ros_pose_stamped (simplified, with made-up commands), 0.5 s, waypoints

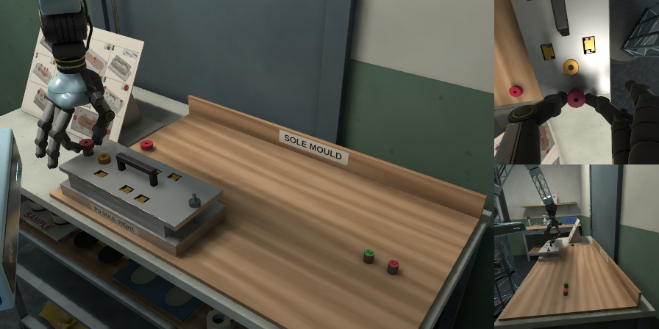R 283 447 124, -1 -1 -100, -92 -40 2, 26, tips 0 -27 175, 30 94 176, 0 23 177, -30 95 176. Base. Camera 314 -640 729, 26 79 -55, 95 -32 0
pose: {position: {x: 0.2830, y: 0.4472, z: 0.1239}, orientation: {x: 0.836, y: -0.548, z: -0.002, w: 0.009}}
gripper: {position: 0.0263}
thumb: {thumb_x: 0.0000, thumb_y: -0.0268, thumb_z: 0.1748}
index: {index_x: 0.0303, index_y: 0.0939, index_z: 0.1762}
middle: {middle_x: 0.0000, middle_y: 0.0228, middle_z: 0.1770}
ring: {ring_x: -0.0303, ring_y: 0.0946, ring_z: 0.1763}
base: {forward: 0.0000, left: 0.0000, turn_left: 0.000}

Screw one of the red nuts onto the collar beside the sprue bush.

pose: {position: {x: 0.2831, y: 0.4477, z: 0.1236}, orientation: {x: 0.416, y: -0.909, z: 0.000, w: 0.004}}
gripper: {position: 0.0115}
thumb: {thumb_x: 0.0000, thumb_y: -0.0053, thumb_z: 0.1665}
index: {index_x: 0.0303, index_y: 0.0940, index_z: 0.1762}
middle: {middle_x: 0.0000, middle_y: -0.0111, middle_z: 0.1612}
base: {forward: -0.0001, left: 0.0000, turn_left: 0.000}
